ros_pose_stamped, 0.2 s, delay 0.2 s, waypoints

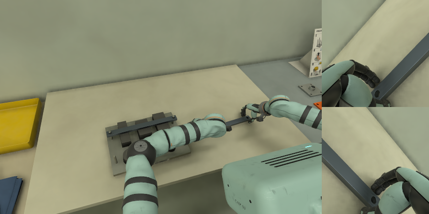R 574 -384 872, 0 0 -100, 100 8 0, 36, tips 13 15 104, 18 64 105, 3 63 105. L 553 -105 872, 0 0 -100, -100 -8 0, 35, tips 13 -16 105, 18 -64 105, 3 -64 105. Base. Camera 106 216 1583, 66 -21 -72, -27 -96 3
right_pose: {position: {x: 0.5738, y: -0.3843, z: 0.8720}, orientation: {x: 0.678, y: 0.735, z: -0.001, w: 0.000}}
right_gripper: {position: 0.0356}
right_thumb: {thumb_x: 0.0126, thumb_y: 0.0154, thumb_z: 0.1042}
right_index: {index_x: 0.0176, index_y: 0.0638, index_z: 0.1051}
right_middle: {middle_x: 0.0033, middle_y: 0.0633, middle_z: 0.1050}
left_pose: {position: {x: 0.5527, y: -0.1051, z: 0.8720}, orientation: {x: -0.735, y: 0.678, z: 0.000, w: 0.000}}
left_gripper: {position: 0.0352}
left_thumb: {thumb_x: 0.0129, thumb_y: -0.0158, thumb_z: 0.1045}
left_index: {index_x: 0.0176, index_y: -0.0636, index_z: 0.1050}
left_middle: {middle_x: 0.0030, middle_y: -0.0637, middle_z: 0.1047}
base: {forward: 0.0000, left: 0.0000, turn_left: 0.000}

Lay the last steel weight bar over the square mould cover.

right_pose: {position: {x: 0.5743, y: -0.3854, z: 0.8703}, orientation: {x: 0.678, y: 0.735, z: 0.001, w: 0.000}}
right_gripper: {position: 0.0128}
right_thumb: {thumb_x: 0.0126, thumb_y: 0.0236, thumb_z: 0.1042}
right_index: {index_x: 0.0176, index_y: 0.0524, index_z: 0.1055}
right_middle: {middle_x: 0.0033, middle_y: 0.0510, middle_z: 0.1050}
left_pose: {position: {x: 0.5529, y: -0.1050, z: 0.8700}, orientation: {x: -0.735, y: 0.678, z: 0.002, w: -0.001}}
left_gripper: {position: 0.0197}
left_thumb: {thumb_x: 0.0133, thumb_y: -0.0267, thumb_z: 0.1030}
left_index: {index_x: 0.0177, index_y: -0.0542, index_z: 0.1041}
left_middle: {middle_x: 0.0035, middle_y: -0.0571, middle_z: 0.1047}
base: {forward: 0.0001, left: 0.0000, turn_left: 0.000}
